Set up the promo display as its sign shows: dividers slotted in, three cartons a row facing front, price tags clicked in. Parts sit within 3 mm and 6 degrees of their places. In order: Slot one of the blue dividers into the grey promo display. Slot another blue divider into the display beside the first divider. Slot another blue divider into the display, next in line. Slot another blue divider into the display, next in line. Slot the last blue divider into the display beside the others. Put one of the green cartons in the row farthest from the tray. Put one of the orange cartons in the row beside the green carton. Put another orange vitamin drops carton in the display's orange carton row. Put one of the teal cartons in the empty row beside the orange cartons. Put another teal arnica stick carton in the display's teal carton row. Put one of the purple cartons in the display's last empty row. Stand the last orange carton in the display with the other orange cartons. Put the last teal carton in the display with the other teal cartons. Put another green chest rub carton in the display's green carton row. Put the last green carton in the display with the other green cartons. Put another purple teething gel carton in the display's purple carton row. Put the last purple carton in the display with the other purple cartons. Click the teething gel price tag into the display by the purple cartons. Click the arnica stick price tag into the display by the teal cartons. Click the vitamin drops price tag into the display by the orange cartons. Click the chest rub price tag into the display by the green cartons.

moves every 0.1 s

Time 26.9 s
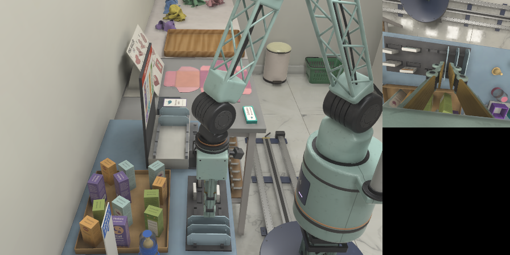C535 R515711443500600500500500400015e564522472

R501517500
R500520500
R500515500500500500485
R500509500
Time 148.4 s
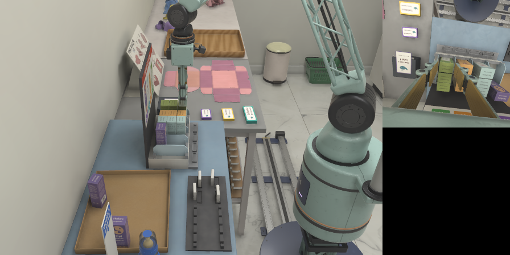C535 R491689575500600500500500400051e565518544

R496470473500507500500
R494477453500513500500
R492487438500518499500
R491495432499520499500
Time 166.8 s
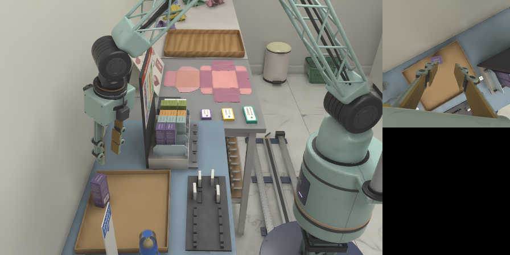C535 R435683472483598512554500584052e542531488

R476525487500477500500
R481522489499481501500
R488517493499488501500
R495513498499494501500
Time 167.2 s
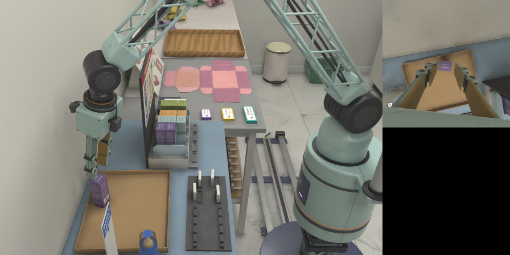C535 R427692468481598507529499596052e534538487

R498507499
R500501500
hold
hold
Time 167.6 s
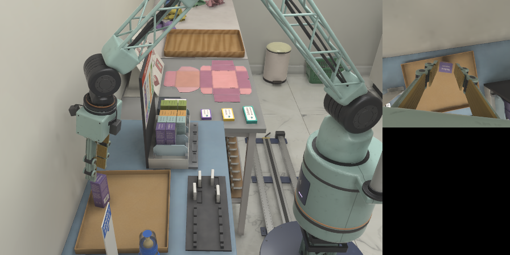C535 R427694467480598506528500596052e533538487

R500505499
R500511499
R500517499
R501518500
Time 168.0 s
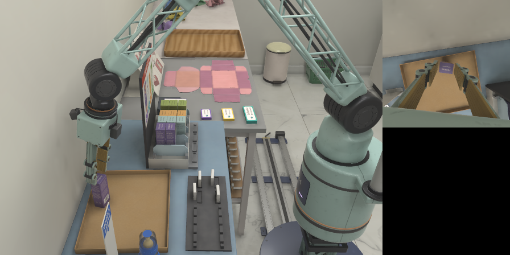C535 R427698467480598506528500596052e531540486

R500515500
R500510500500500501489
R500504500
hold
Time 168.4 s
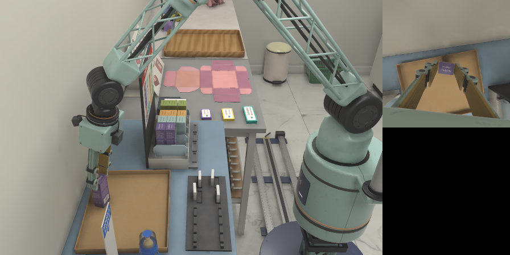C535 R427703467480598506528500596052e529542486

hold
hold
hold
R500498500
R500489500
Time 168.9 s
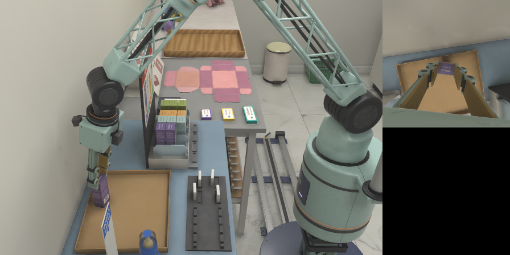C535 R427703467480598506528500596044e530542486

R501477501
R506465503500506500500
R513460507500513499500
R523463512500522499500
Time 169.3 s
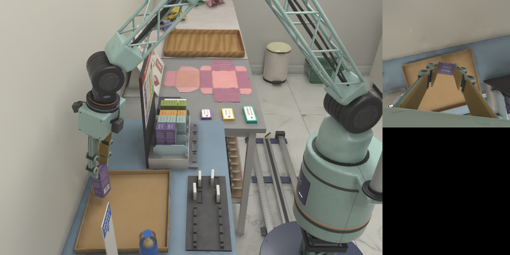C535 R429690469480598507536501593044e537535487

R531469516500531499500
R537475519500536499500
R539478520501538499500
R540481521501540498500
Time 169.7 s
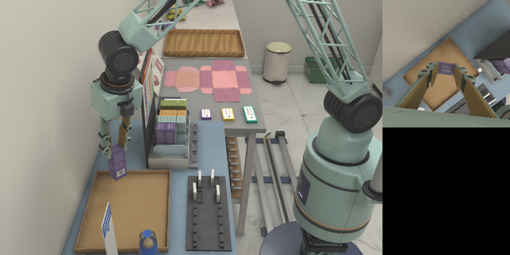C535 R444678476485598515576502565044e549526490

R542482522501542498500
R545481524501545498500
R547480525501547498500
R547480528500549497500
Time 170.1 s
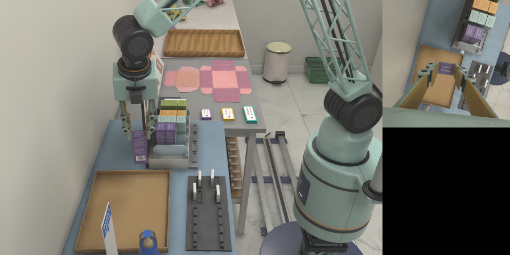C535 R462670486496598520600503507044e559520494

R545481531500550497500
R543481535500552497500
R540483538500552497500
R535485543500552497500
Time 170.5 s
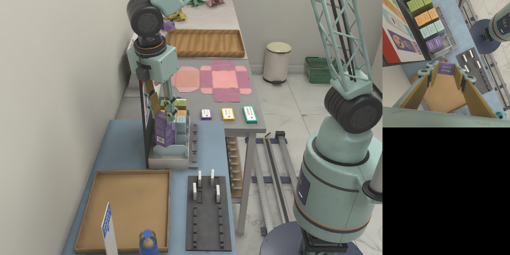C535 R480662501510598515578501438044e569514504

R529488545500550497500
R521491544500546497500
R515495540501539497500
R510500533501531497500
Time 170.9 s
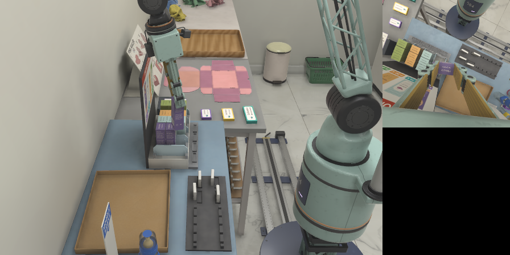C535 R489657519519598503523499403044e573512515

R507504524502522498500
R505507514502513499500
R503508506502506499500
hold
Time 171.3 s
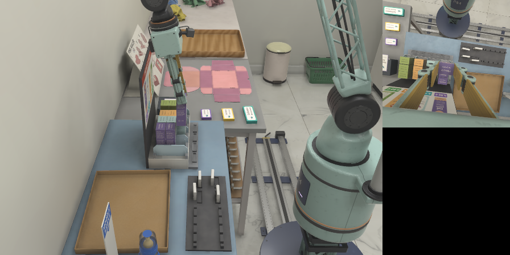C535 R491660526521598499500499400044e573512519

hold
hold
R498513500
R497527500500499499500
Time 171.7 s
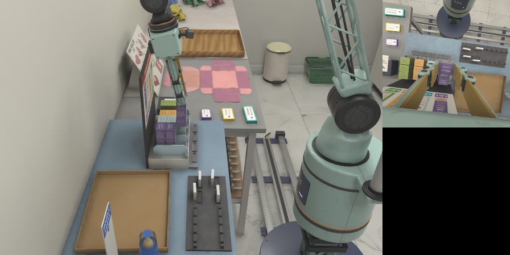C535 R491662526521598500500500400044e571513519

R496536500
R497536500
R498535500
R498533500
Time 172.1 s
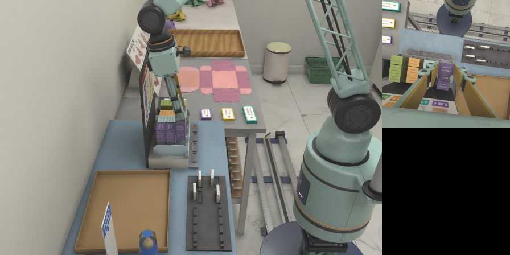C535 R490677526523597500501500400044e560518519

R499528500
R500524500
R500520500
R500515500
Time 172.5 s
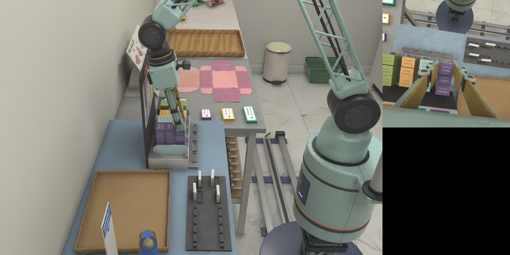C535 R489688526523597500501500400044e553522520

R500510500
R501507500
R501504500
hold
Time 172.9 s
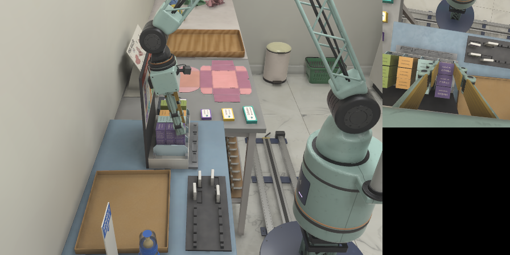C535 R490691526522598500501500400044e552523520

hold
R500500500500500500507
hold
hold
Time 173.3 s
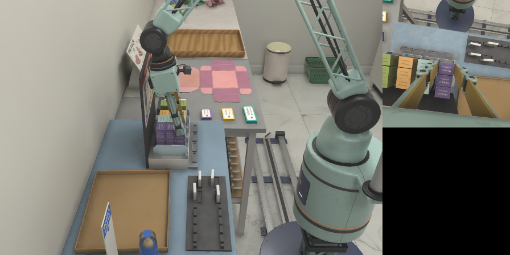C535 R490691526522598500501500400051e552523520

hold
R500495500
R500485500
R500475499500498500500
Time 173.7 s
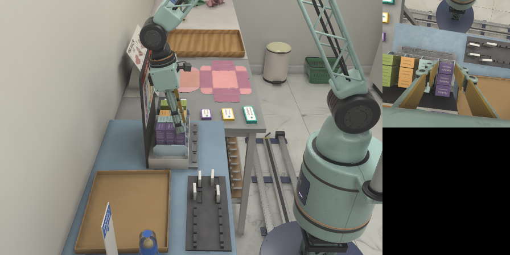C535 R490687526522598500501500400051e554522520

R501469497500495501500
R503473491500484501504
R506483484500470502500
R506496477499459502500
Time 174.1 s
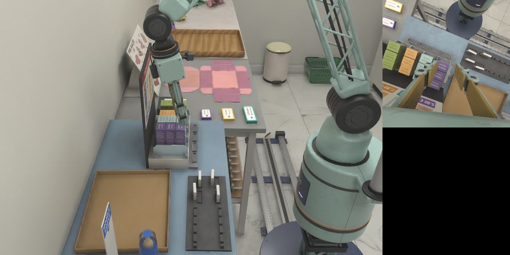C535 R491678521518598506532500405055e563516516

R509505474499453502500
R509510474498451502500
R510513473497450502500
R509514474496451502500
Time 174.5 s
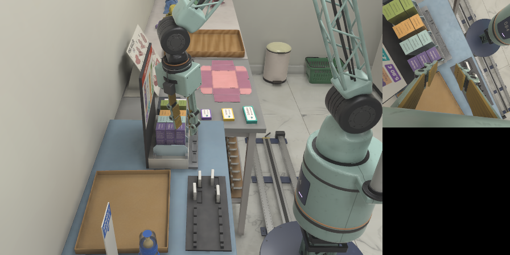C535 R495683510507599514587500451055e569514508

R510514475496452502500
R511515478496454501500
R512515481495457500500
R512515484495459499500
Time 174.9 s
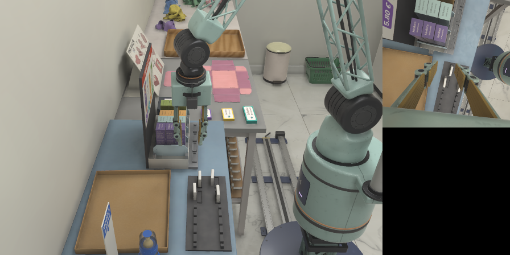C535 R500689501498599511599500516055e574512504

R513515487496461499500
R513515489496463499500
R514517491496464498500
R516517494497465497500
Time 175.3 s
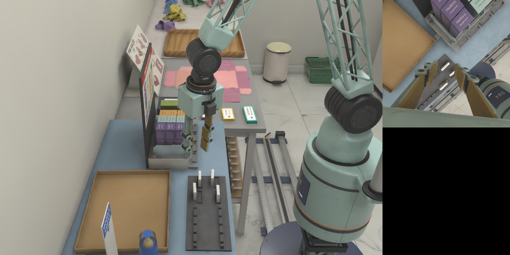C535 R506696497496600505575500566055e573512503

R517518496497465498500
R518519497497465498500
R520521499498464497500
R519523499499466497500
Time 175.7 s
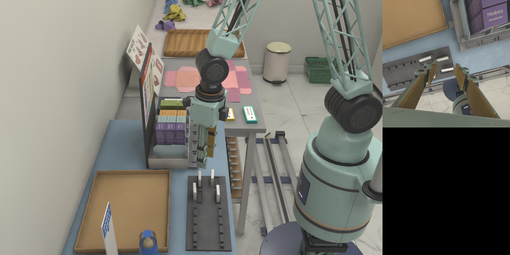C535 R514705496498600501532500595055e569514504

R516521500499472498500
R512518500499480498500
R507515500500488498500
R503511500500495499500
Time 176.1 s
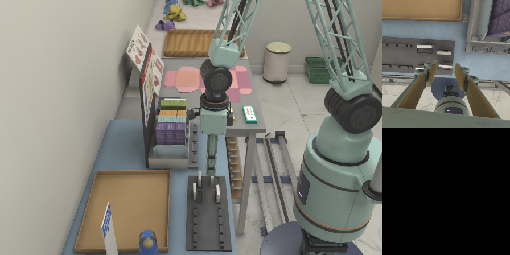C535 R518712496500600500507500600055e562517503

hold
R501501500500500500500
hold
R500500500
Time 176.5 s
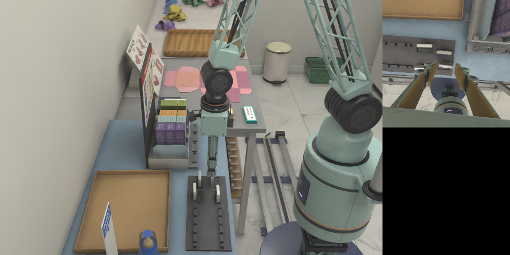C535 R519713496500600500506500600055e561518502

R499503500
R500509500
R500515500
R500515500
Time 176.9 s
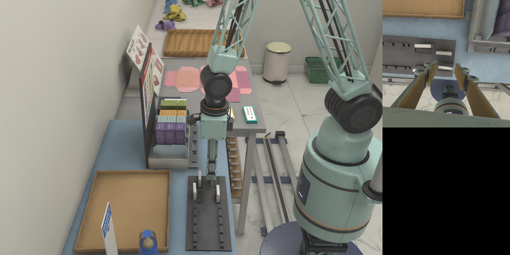C535 R519717496500600500506500600055e557520502

R500511500500500500483
R500505500
hold
hold
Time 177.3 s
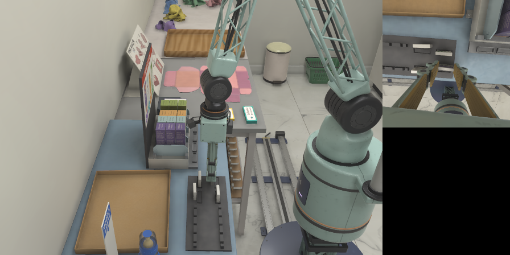C535 R518719496500600500506500600047e554522501

hold
hold
R500496500
R500488500
R500478500500502500500
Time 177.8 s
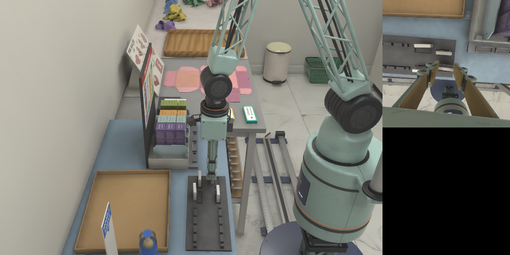C535 R519716496500600500507500600047e556521502

R499470502500506500500
R498469505500515499500
R496475510500529499500
R493485514500540500500
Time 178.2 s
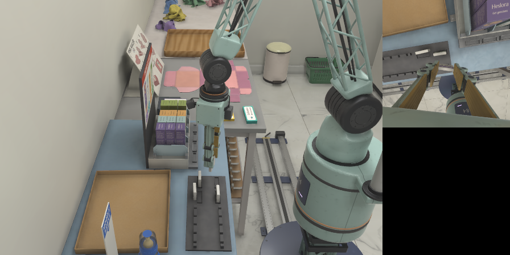C535 R517704498500600500537500593047e569514505

R492493517500545500500
R492498517500546500500
R493501516501546500500
R493502516501546500500
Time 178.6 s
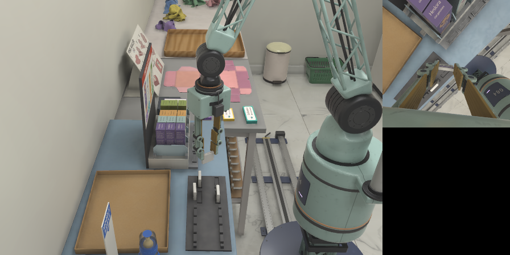C535 R514703505500600499587500549047e569514509

R492502516501546500500
R492502516501546500500
R493502516501545500500
R494503516501544500500
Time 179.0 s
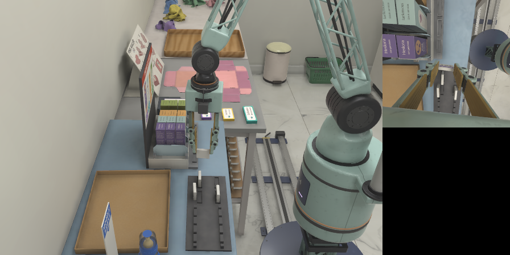C535 R511704512500600499599500484047e566515513

R493502515501544500500
R493502515501544500500
R493502515501544500500
R493502516501544500500
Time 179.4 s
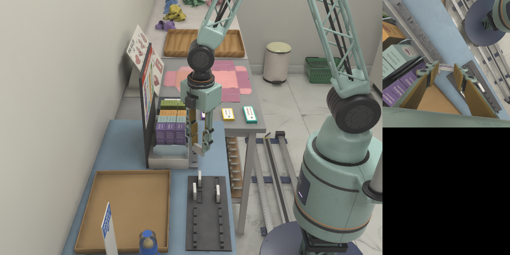C535 R508705519500600499568499427047e564516517

R493502515501543500500
R494504515501541500500
R494506513501537500500
R495507510501531500500
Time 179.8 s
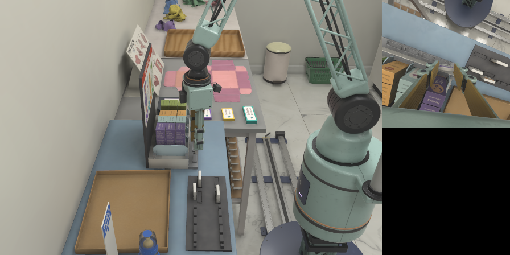C535 R505707525501600499517499401047e560518520

R496507507501522501500
R498507504501512501500
R500507502
R500504500500501500500
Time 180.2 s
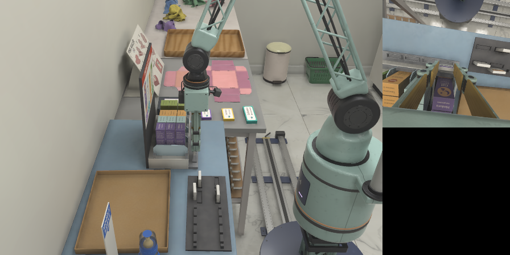C535 R504710526500600500501500400047e557520521

hold
hold
hold
R500506500
R500512500
